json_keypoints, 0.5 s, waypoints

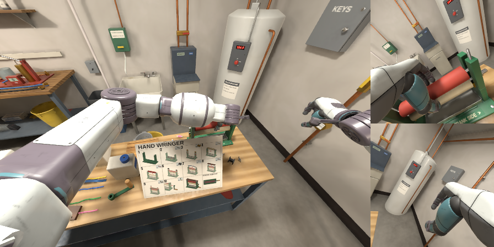R 654 -466 354, 45 -12 -88, 86 -23 47, 23, tips 22 28 153, 22 89 155, 9 54 92. L 732 -75 184, 15 7 -99, -92 -35 -17, 58, tips 22 -19 153, 34 -97 155, 9 -97 154. Base. Camera 142 13 727, 71 12 -69, 16 -99 0
{"right": {"points": [599.5, -452.0, 460.6, 635.2, -461.3, 344.4, 672.1, -471.0, 364.5], "thumb": [21.9, 27.8, 152.9], "index": [22.5, 88.6, 154.7], "middle": [8.7, 54.2, 92.5]}, "left": {"points": [713.1, -83.2, 302.6, 695.7, -88.9, 177.7, 767.5, -61.4, 190.9], "thumb": [21.5, -18.8, 153.4], "index": [33.8, -97.4, 154.7], "middle": [8.7, -97.1, 154.4]}, "base": [0.0, 0.0, 0.000]}

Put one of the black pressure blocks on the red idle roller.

{"right": {"points": [599.6, -452.1, 461.2, 635.2, -461.3, 344.9, 672.5, -471.2, 365.3], "thumb": [21.7, 28.0, 152.9], "index": [22.7, 88.4, 154.7], "middle": [8.7, 54.7, 92.2]}, "left": {"points": [711.8, -84.4, 317.3, 694.4, -90.1, 192.4, 766.4, -62.5, 205.6], "thumb": [21.5, -18.6, 153.4], "index": [33.8, -98.1, 154.7], "middle": [8.7, -97.7, 154.2]}, "base": [0.0, 0.2, 0.000]}
